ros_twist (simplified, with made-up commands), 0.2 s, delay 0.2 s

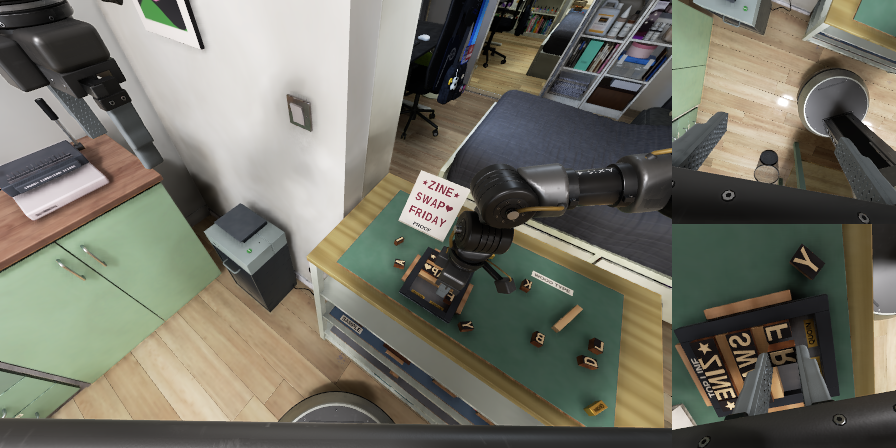R 416 -253 56, 0 0 -100, -80 60 0, 25. L 409 270 449, 0 0 -100, -52 -86 0, 110. Camera 127 1 633, 64 1 -77, 1 -100 0

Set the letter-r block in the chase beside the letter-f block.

right_twist: {linear: {x: 0.000, y: -0.007, z: -0.028}, angular: {x: 0.00, y: 0.00, z: 0.00}}
right_gripper: {position: 0.013}
left_twist: {linear: {x: 0.000, y: 0.000, z: 0.000}, angular: {x: 0.00, y: 0.00, z: 0.00}}
left_gripper: {position: 0.110}
